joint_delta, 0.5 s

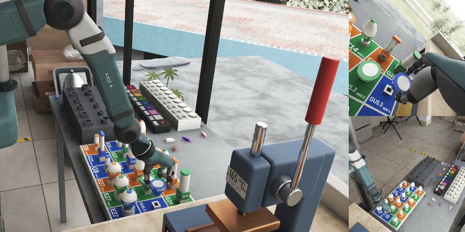R joints -85 62 97 -16 0, 92 589 125, 0 0 -100, 8 100 0, 31, tips 14 13 124, 15 75 125, 6 45 63. Torso joints 937. Base. Camera 910 193 787, -80 42 -42, 42 90 10

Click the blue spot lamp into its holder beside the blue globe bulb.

R501535478485500485t501516498i502485497m500500500 B500500500
